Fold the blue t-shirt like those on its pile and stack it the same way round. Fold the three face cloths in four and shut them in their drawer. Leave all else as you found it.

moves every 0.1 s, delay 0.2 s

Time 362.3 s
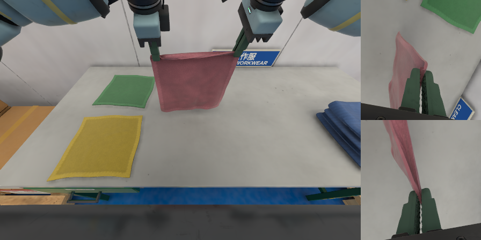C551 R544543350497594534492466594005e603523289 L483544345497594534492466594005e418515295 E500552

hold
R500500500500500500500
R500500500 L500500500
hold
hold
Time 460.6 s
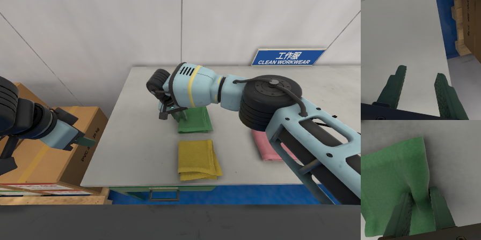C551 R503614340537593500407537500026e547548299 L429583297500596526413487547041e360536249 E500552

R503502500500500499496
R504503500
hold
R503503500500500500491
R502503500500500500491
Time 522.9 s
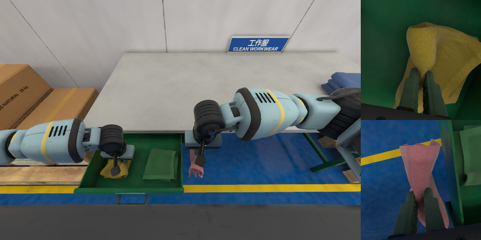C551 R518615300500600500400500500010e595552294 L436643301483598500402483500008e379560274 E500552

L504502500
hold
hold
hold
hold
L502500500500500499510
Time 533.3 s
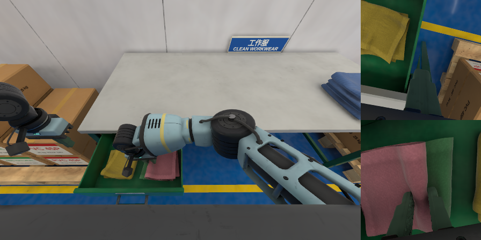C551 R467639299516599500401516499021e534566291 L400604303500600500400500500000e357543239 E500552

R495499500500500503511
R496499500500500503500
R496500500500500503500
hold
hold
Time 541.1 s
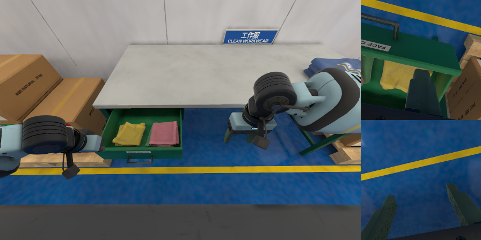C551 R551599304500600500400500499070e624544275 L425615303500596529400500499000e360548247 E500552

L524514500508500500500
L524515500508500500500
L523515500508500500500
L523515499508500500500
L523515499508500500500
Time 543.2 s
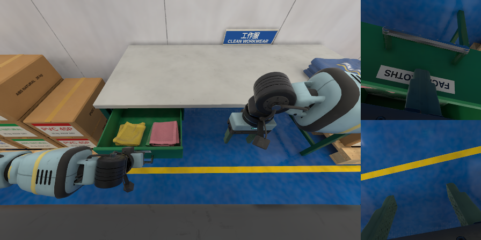C551 R551599305500600500400500499070e624545276 L453634308499583556400500499000e378570270 E500552

L500500527
L500500526
L500500526
L500500526
L500500526
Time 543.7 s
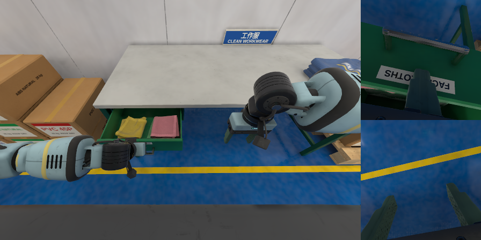C551 R551599304500600500400500499070e624545275 L453634319499583556400500499000e381568273 E500552

L500500526e506496508
L500500527e506495508
L500500527e506497507
L500500527e506498507
L500500527
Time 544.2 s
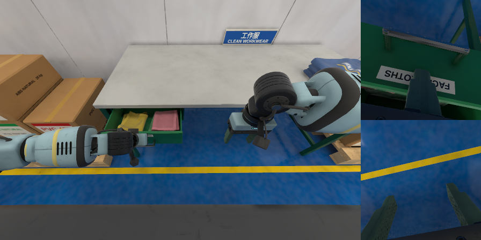C551 R551599304500600500400500499070e624544275 L453634329499583556400500499000e382566276 E500552

L500499527
L500499527
L500499527
L500499527
L500499527
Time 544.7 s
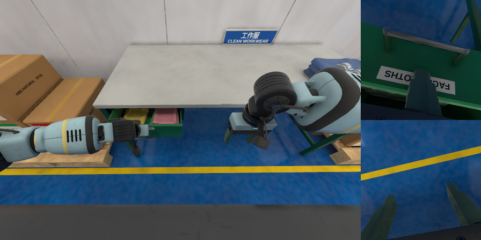C551 R551599304500600500400500499070e624544275 L453634341499583556400500499000e386566280 E500552

L500499527e509497508
L500499527e509496508
L500499527e509498508
L500499527e510499508
L500499527e510499507
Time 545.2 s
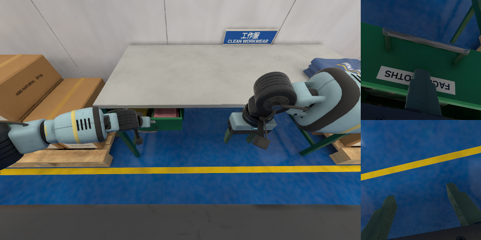C551 R551599304500600500400500499070e624544275 L453634351499583556400500499000e390565283 E500552

L500499526e510499507
L500499524
L500499520
L500499516
L500499511
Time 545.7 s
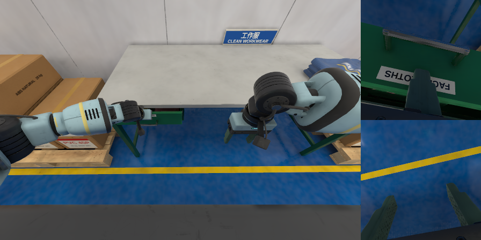C551 R551599304500600500400500499070e624544275 L452634361499583556400500499000e395564286 E500552

hold
hold
L500499508
L500499509
L500499511
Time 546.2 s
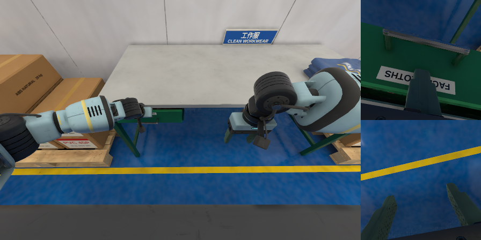C551 R551599304500600500400500499070e624544275 L452634364499583556400500499000e396564287 E500552

L500499512
L500499512
L500499512
L500499513
L500499514
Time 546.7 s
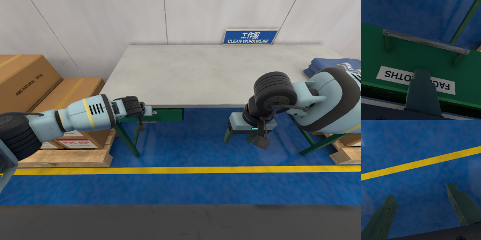C551 R551599304500600500400500499070e624544276 L452634366499583556400500499000e397564288 E500552

hold
hold
L500499509
L500499502
L500498492
L500497482e488498493
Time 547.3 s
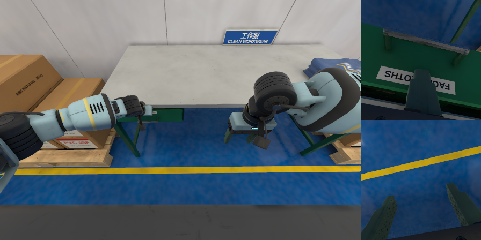C551 R551598304500600500400500499070e624544276 L452634366499583555400499499000e398564288 E500552

L498498474e485497491
R500500499500500500504 L498497473501500500512e484499489
L497497473498500500500e486497491
R500500500500500500505 L496496474495500500520
L495495474493500500500
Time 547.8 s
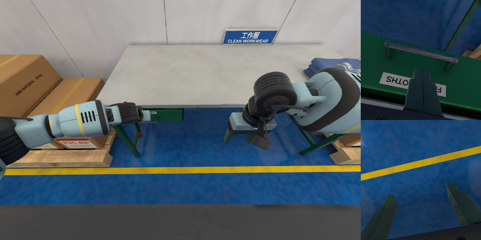C551 R551599304500600500400500499074e624545275 L452633355499582557400500499012e390563283 E500552

R500500500500500500505 L494494474492500500514
L491492475492500500500
R500500501500500500505 L490491476493500500513
L488490477493500500500
R500500500500500500504 L486489477493500500514e485487489
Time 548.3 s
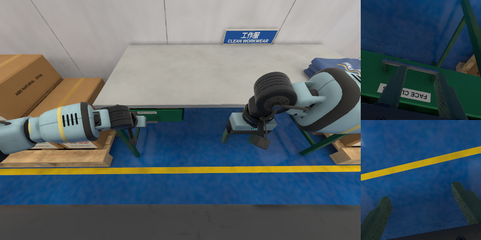C551 R551599304500600500400500499084e624544275 L449629342499588547400500499039e384561279 E500552

L484487477493500500500
R500500500500500500505 L483486477492500500514
L482485478492500500500
R500500500500500500505 L481484480493500500513
L479482481493501500500
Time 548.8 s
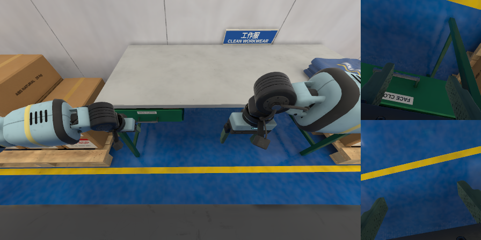C551 R551599304500600500400500499098e624545275 L441623330500594535400500499080e376555272 E500552

R500500500500500500504 L478481481493501500511
L479482483493500500500
L480484486494500500506
L483486490495500500500
L487490492496500500500
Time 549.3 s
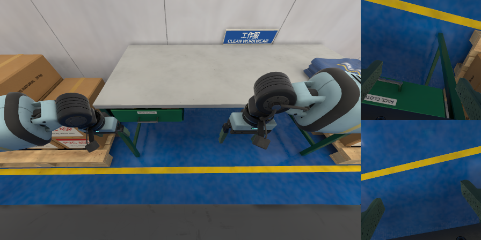C551 R551599304499600500400499499107e624545275 L430613319500597523400500500104e367549262 E500552

L494494496
L498498499
hold
hold
hold
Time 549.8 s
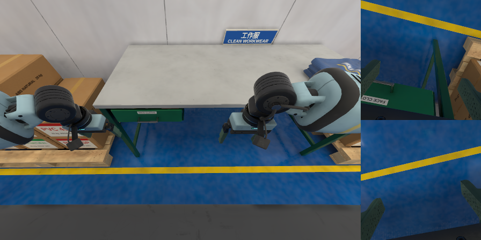C551 R551599304499600500400499499107e624545275 L424609316500598518400500500110e364546258 E500552

hold
L501501500
hold
hold
hold
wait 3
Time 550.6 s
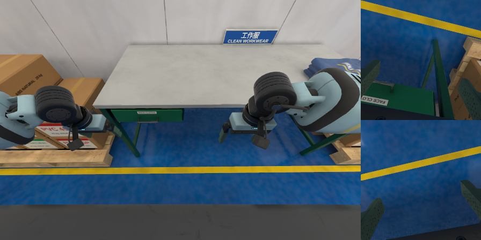C551 R551599304500600500400500499107e624545275 L424609316500598518400500500110e364546258 E500552

hold
hold
hold
hold
hold
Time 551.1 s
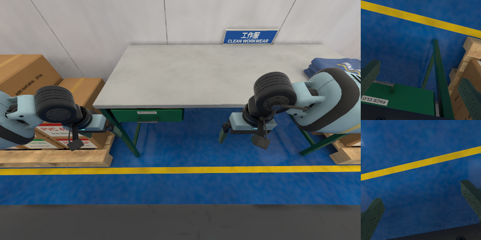C551 R551599304500600500400500499107e624545275 L424609316500598518400500500110e364546258 E500552

done
